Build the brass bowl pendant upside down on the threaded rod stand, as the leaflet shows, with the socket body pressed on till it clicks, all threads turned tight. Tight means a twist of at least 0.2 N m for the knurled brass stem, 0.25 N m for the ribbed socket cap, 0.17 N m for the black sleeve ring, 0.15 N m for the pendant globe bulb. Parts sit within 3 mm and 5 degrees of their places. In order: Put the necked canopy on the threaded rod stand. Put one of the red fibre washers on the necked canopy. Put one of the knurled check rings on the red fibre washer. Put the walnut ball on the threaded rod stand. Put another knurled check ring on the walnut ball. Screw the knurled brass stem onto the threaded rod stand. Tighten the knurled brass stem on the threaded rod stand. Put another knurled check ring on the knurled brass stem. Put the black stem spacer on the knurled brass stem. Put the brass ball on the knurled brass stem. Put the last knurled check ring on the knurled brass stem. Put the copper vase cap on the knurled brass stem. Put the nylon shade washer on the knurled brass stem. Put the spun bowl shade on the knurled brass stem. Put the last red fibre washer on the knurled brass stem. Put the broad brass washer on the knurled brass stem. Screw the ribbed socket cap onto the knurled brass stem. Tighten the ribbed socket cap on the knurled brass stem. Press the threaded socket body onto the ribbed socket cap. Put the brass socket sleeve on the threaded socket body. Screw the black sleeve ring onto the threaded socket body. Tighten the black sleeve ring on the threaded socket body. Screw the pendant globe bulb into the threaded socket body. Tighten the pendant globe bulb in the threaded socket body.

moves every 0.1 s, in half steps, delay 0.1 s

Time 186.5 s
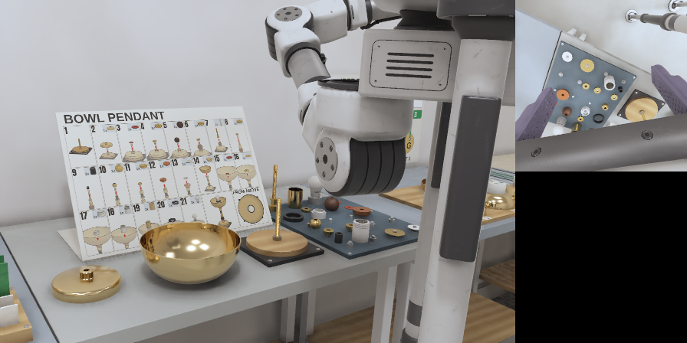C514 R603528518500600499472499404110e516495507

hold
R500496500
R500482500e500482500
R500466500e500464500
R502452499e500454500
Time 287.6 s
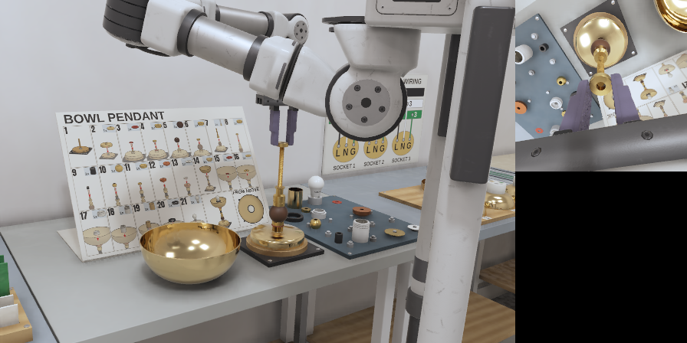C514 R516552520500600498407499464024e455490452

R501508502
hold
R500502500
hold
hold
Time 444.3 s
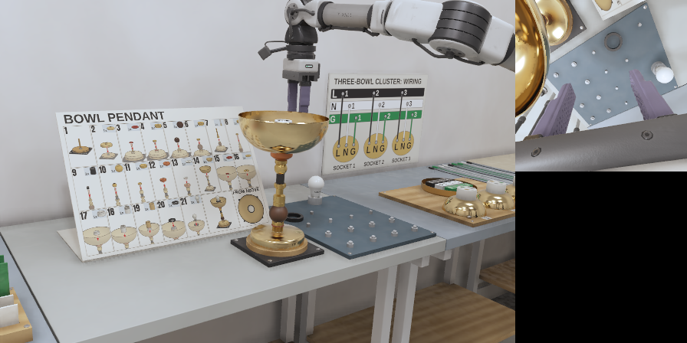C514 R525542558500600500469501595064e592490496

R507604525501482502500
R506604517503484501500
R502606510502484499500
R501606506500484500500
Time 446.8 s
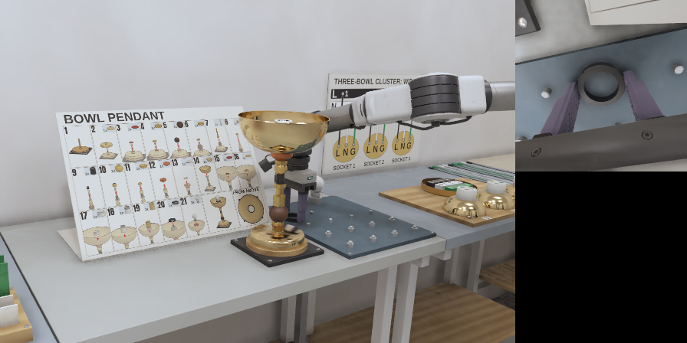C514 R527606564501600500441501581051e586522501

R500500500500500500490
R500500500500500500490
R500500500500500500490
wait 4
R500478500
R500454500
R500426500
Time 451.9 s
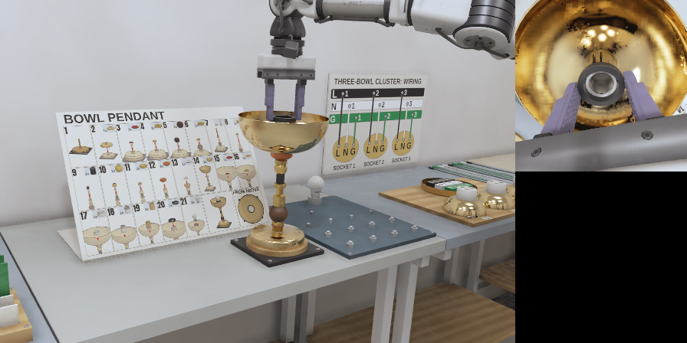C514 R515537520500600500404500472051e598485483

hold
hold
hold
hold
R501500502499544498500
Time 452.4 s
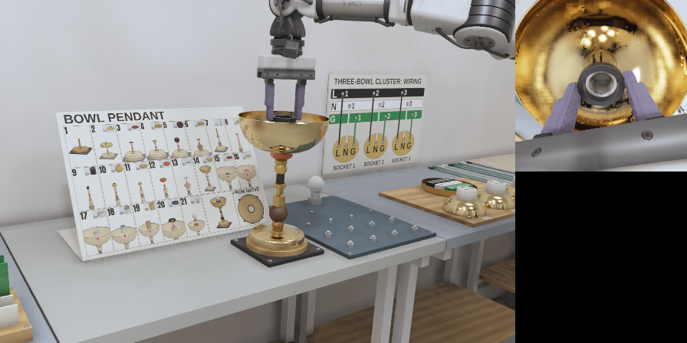C514 R515537520500600500404500472051e598485483

R501500502502590499500
R501500502502606499500
R501500502502608499500
R501500502502608499500
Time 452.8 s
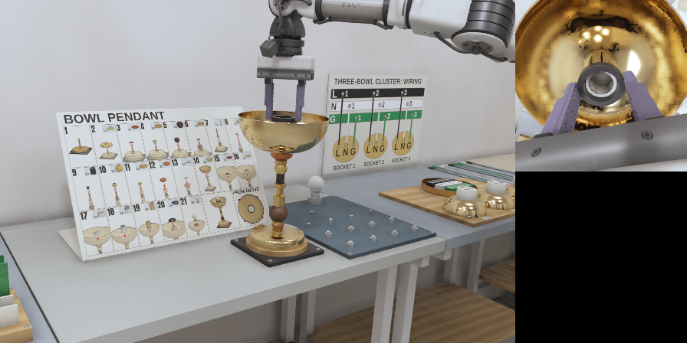C514 R515537520500600500406500534051e597487483

R501500502502608499500
R501500502502608499500
R501500502502608499500
R501500502502608499500
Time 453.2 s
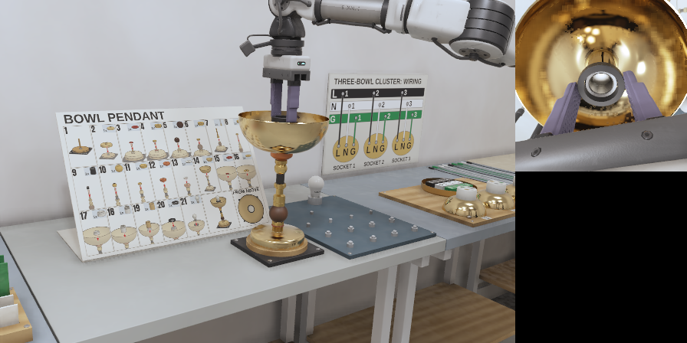C514 R515537520500600500460501592051e597490482

R500500500502608499500
R500500500502608499500
R500500500502608499500
R500500500502608499500
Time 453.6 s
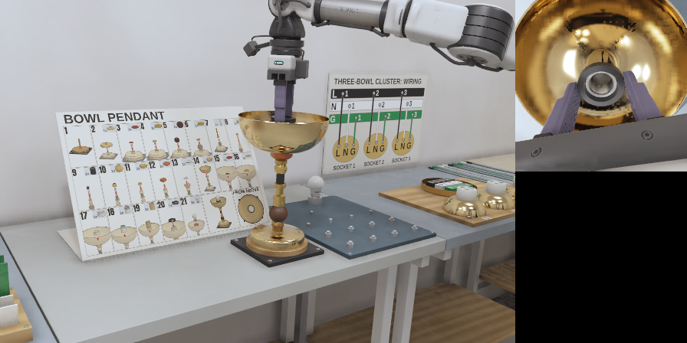C514 R515537520500600499548500588051e596492482

R500500500502608499500
R500500500502608499500
R500500500502608499500
R500500500502608499500
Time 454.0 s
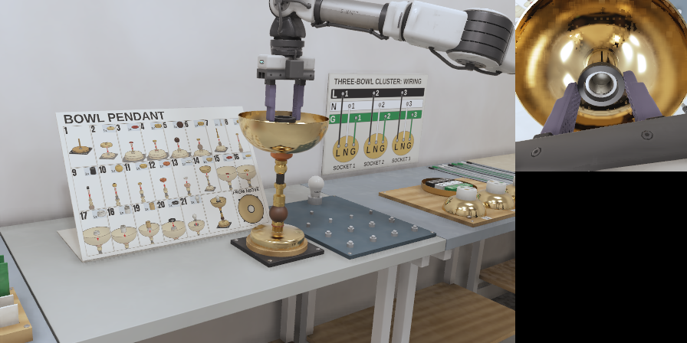C514 R515538520500600499593500536051e596494481

R500500500501608497500
R500500500501608497500
R500500500501608497500
R500498500501608497500
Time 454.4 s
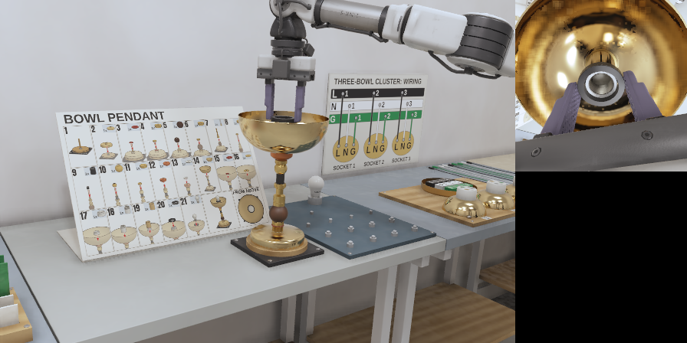C514 R515538520500600500590500457051e596495480

R500498500499608498500
R500498500500608500500
R500498500500608500500
R500498500500608500500
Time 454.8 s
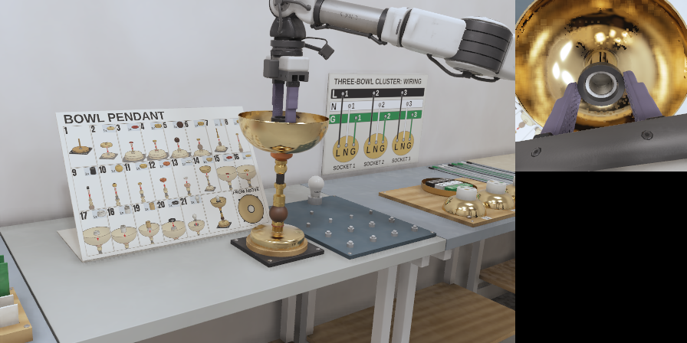C514 R515538520500600500521500402051e595497480

R500498500500602500510
R498498501500564500508
hold
R500500500
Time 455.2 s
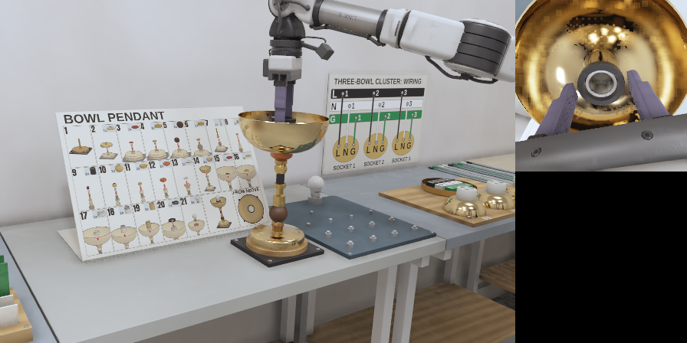C514 R515538520501600500473500404061e595498481

R501502497498492501500
R499502498498454501500
R500500500500412500500
R501500502500392500500
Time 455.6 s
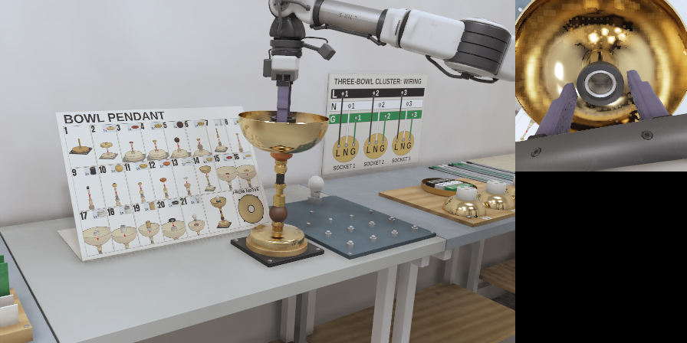C514 R515538520500600500506500400059e595497481

R500500500500390500500
R500500500500390500500
R500500500500390500500
R500500500500388500500
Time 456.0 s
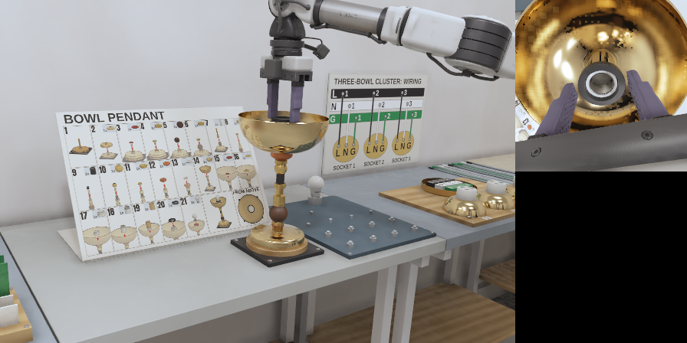C514 R515538520500600500571500429059e595496481

R500500500500388500500
R500500500498390501500
R500500500498390501500
R500500500500390500500
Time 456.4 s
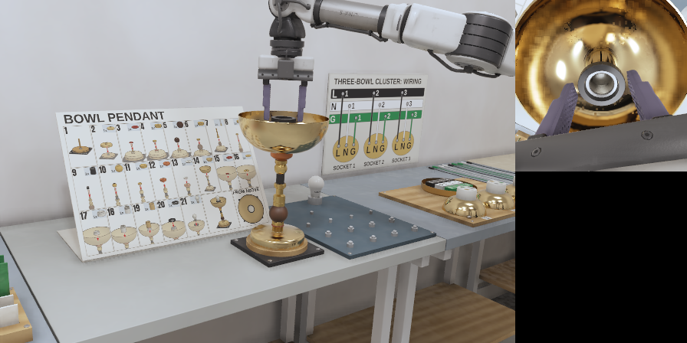C514 R515538520500600499600500505059e596495481

R502500499500388500500
R500500500500388500500
R500500500500390500500
R500500500500390500500
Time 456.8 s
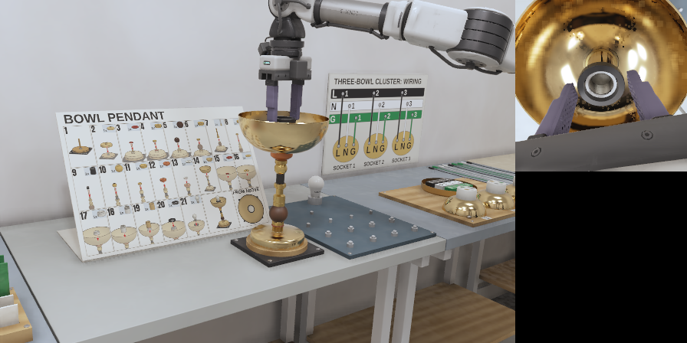C514 R515538520501600500563500577059e596493481

R500500500498390501500
R500500500498390501500
R500500500500388500500
R500500500500388500500
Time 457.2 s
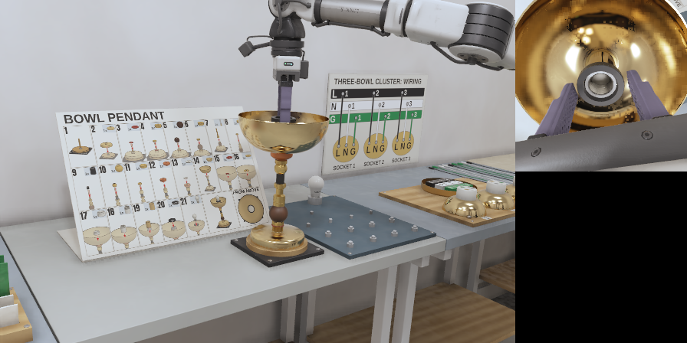C514 R515538520500600500475500597059e597491482

R500500500500390500500
R500502500497390499500
R500500500497388499500
R501500502498388501500
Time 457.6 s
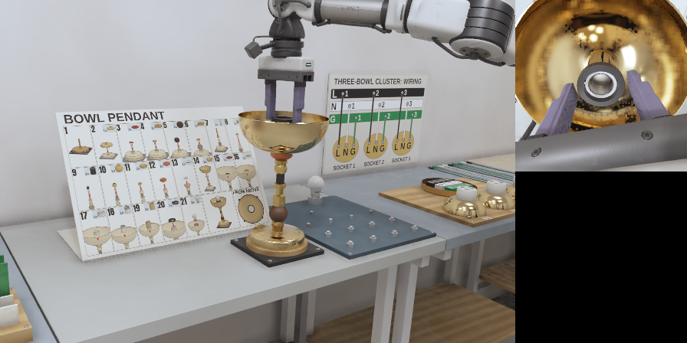C514 R515538520501600500417501556059e597489482

R501500502500390500500
R500500500500390500500
R500500500498390501500
R500500500498390501500
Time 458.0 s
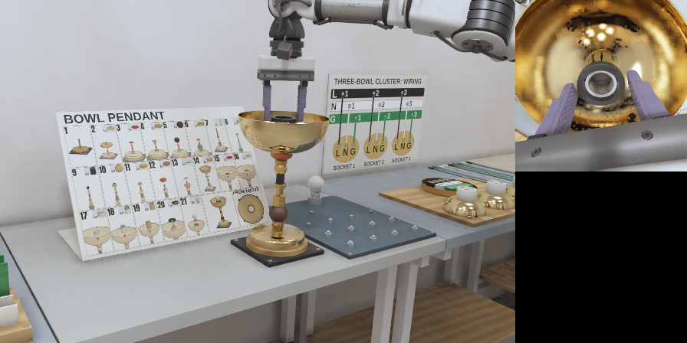C514 R515538520500600500406500466059e598486483

R500500500500396500460
R502500499500434500460
R502500499500474500460
hold
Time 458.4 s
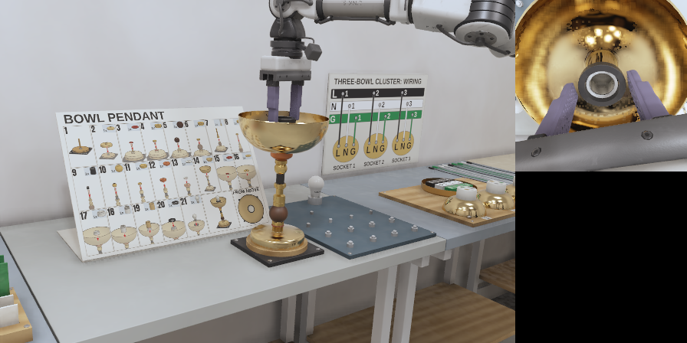C514 R515538520500600500434500425058e598484484

R500500500499500498460
R501500502500502500490
R501500502500502500490
R501500502500500500490
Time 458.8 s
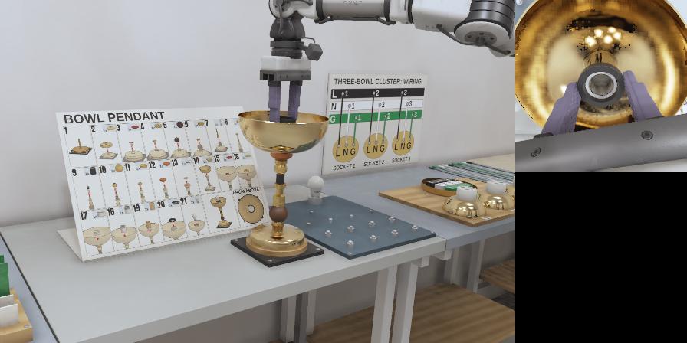C514 R515538520500600500434500425050e598484484

hold
hold
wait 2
R501500502500546500500
R501500502502594499500
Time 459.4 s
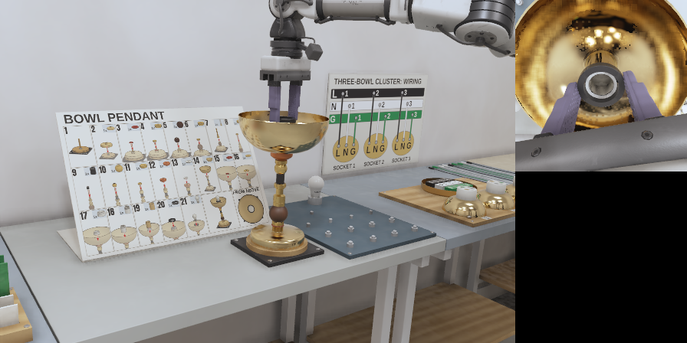C514 R515538520500600500425500434050e598484484

R501500502502612499500
R501500502502612499500
R501500502502612499500
R501500502502612499500
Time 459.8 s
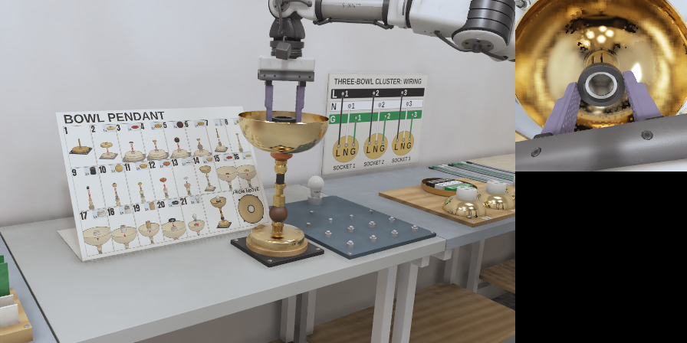C514 R515538520500600499401500510050e597487483

R501500502502612499500
R503500501502614499500
R503500501504614498500
R503500501503612497500
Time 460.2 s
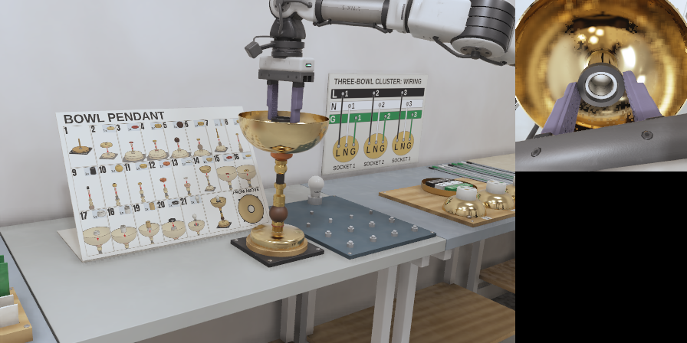C514 R515538520499600499433500574050e597489482

R503500501501612497500
R503498501501612497500
R502498499501612497500
R502498499502614499500
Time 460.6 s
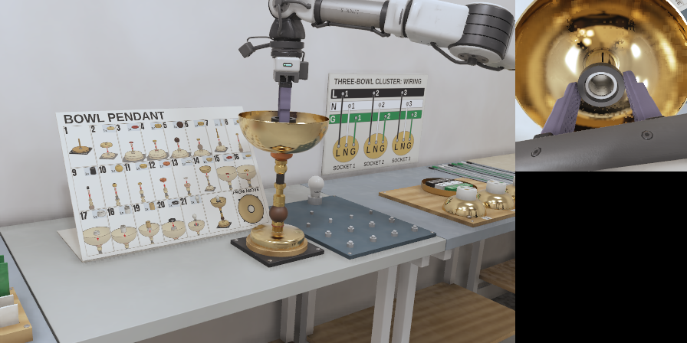C514 R515538520500600499520501598050e596492481

R502498499502614499500
R502498499499612498500
R502498499501610497500
R502498499502610499500
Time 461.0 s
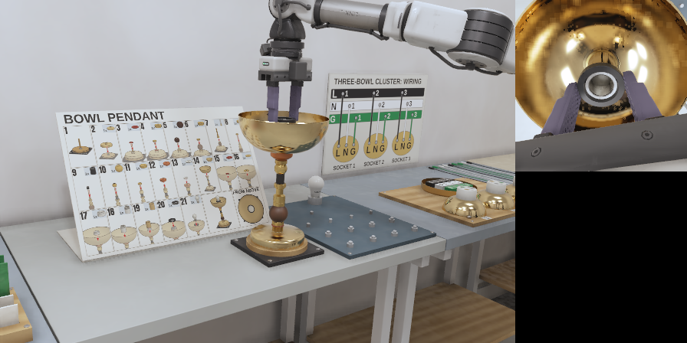C514 R515538520500600499581500559050e596494481

R502498499502610499500
R502498499501612497500
R502498499499612498500
R502498499501610497500
